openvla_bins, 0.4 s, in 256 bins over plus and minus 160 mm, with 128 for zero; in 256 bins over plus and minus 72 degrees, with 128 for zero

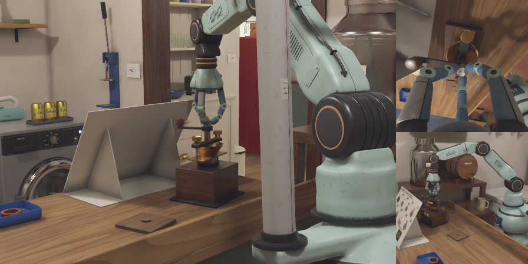R 27 -34 1568, 1 98 17, 62 13 -78, 17, tips 0 -17 145, 15 8 146, -13 8 145. Base. Camera 457, -1 -99 -17

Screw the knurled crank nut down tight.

128 128 128 128 113 125 37 128 118 132 140 135 134 118 135 133 128 128 128
